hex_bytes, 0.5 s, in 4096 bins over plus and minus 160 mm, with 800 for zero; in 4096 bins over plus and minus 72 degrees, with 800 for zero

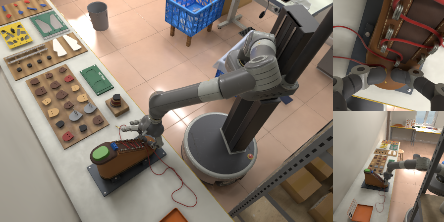R -40 1048 536, -19 97 -15, -80 -6 60, 6, tips 0 -16 158, 30 124 157, 0 13 160, -30 125 157. Base. Camera 1128, 4 82 57, 100 -5 0

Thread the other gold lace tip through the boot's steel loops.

7FF807827800800800F8E8008237FC8008008008007DD801800800800800800800
